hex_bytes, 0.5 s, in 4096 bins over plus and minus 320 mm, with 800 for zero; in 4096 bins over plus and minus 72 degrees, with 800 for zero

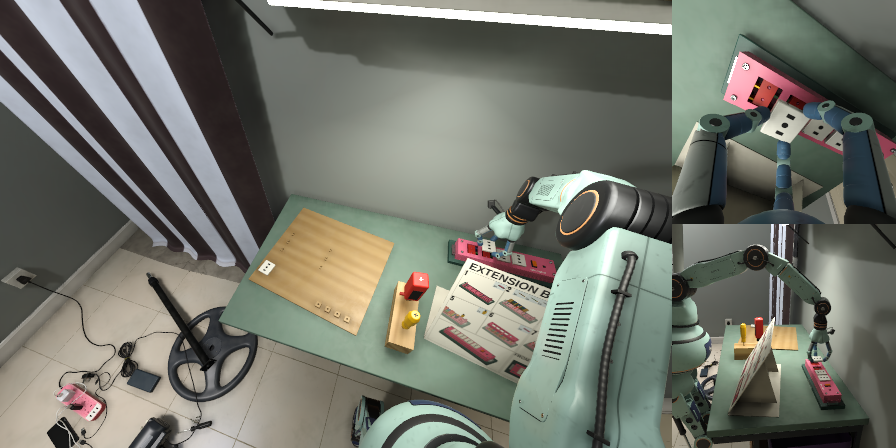R 530 699 443, 0 100 1, 96 0 -30, 46, tips 0 -26 145, 30 16 146, -29 17 146. Base. Camera 804, 0 79 61, 100 0 0

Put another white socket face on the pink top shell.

80D8548937FC80080EC6D800800800800800800800800800800800800
